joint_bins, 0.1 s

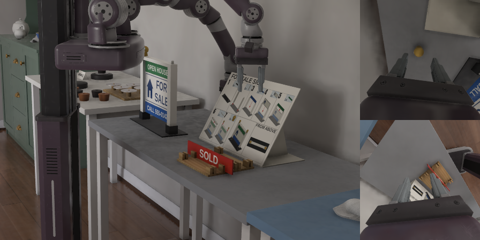R joints 9 21 53 57 0 48 -99, 504 -259 304, 1 0 -100, -100 0 -1, 51. L joints 27 72 23 51 1 34 90, 494 410 97, 0 -1 -100, -89 -46 1, 60. Torso joints 841. Base. Camera 327 -1978 602, -2 97 -23, 100 2 2

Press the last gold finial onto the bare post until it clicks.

128 128 128 128 128 128 128 140 128 130 128 127 128 128 128 164 128 128 128 128
